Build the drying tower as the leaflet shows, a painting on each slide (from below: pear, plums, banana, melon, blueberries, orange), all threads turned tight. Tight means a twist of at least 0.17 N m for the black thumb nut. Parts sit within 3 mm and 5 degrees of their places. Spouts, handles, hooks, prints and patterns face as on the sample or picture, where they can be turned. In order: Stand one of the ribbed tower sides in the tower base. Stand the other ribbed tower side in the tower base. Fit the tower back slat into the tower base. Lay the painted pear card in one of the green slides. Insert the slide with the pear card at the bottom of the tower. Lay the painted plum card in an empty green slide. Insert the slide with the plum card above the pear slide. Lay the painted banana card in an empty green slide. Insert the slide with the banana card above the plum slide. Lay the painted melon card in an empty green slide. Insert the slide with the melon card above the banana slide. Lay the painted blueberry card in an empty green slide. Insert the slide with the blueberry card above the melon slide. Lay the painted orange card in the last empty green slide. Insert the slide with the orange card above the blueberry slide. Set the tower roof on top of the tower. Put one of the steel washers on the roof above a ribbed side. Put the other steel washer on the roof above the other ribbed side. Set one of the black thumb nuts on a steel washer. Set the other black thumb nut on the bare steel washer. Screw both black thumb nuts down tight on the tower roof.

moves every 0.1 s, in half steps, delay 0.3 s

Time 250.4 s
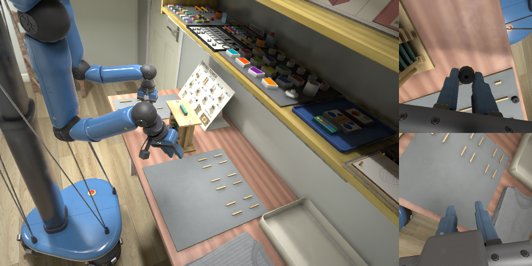C540 R507667407549585518583459463031e412657415 L469700514500600500401500511024e392655515

L585454462498496500500
L591464463
L595474462500496498500
L598482460500494498500
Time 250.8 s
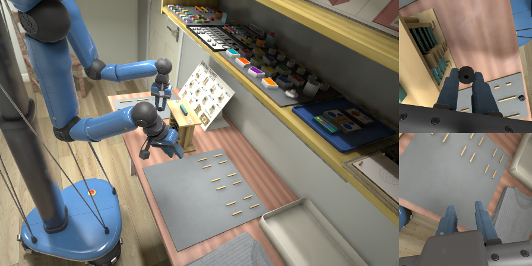C540 R507667407549585518583460463031e412657415 L489686504500600500400500508024e412648512

L602488461500494498500
L590492467500494498500
L566494476
L539496487498498498500
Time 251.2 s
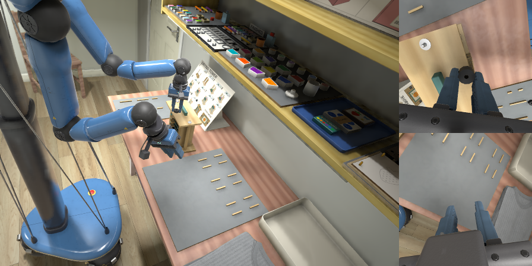C540 R507667407549585518583459463031e412657415 L508682496500600500400500505024e433634507

hold
L500500500
L498502502500500500500
L500500500
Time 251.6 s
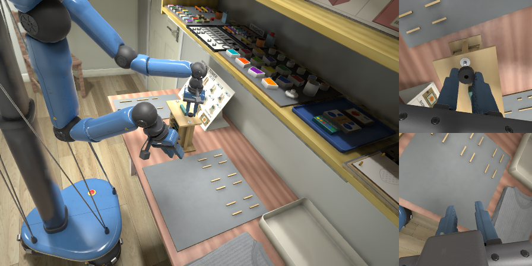C540 R508667407549585519584460463031e412657415 L521681492500600500400500502024e442625504

hold
L498512498
L498534498
L498540498
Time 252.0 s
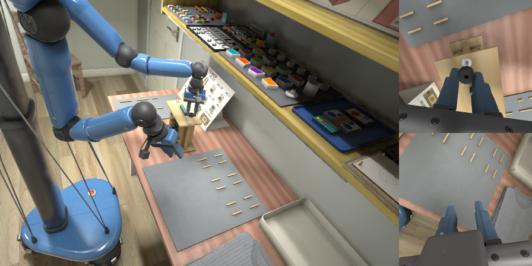C540 R507667407549585519583460463031e412657415 L521681492500600500400500502024e442625504

L498526498
L500514500
L500510500
L500510500
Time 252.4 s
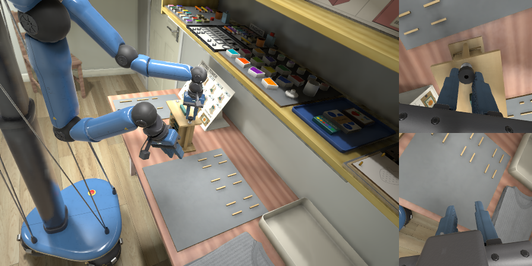C540 R508667407549585519584460463031e412657415 L520688491500600500400500502024e442625504

hold
hold
L500500500500500500510
L500500500500500500506
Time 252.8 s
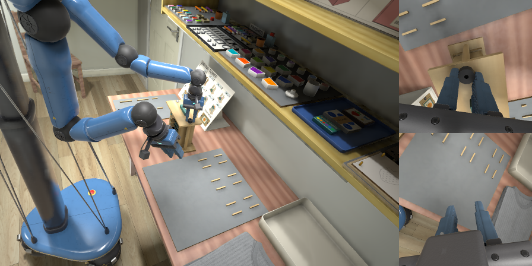C540 R507667407549585519583460463031e412657415 L520690491500600500400500502024e442625504

hold
hold
L500496500
L500478500
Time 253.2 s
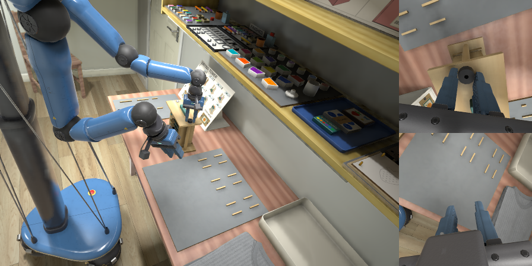C540 R507667407549585519583460463031e412657415 L521690491500600500400500502030e442625504

L494460501500498500500
L469464510500488500500
L441478521500476500500
L421484529500468500500
